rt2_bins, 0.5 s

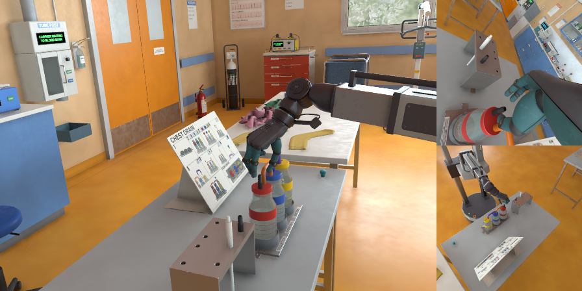R 709 83 996, 16 -1 -99, 44 90 6, 37, tips 15 23 122, 23 77 123, 6 73 123, -8 32 79, -18 32 70. Base. Camera 228 927 1374, 57 -77 -30, -82 -58 -6

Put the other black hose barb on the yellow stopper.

0 107 201 128 116 115 143 156 128 128 128 128 125 128 128 128 128 128 128 128 128 128 128 128 128 128
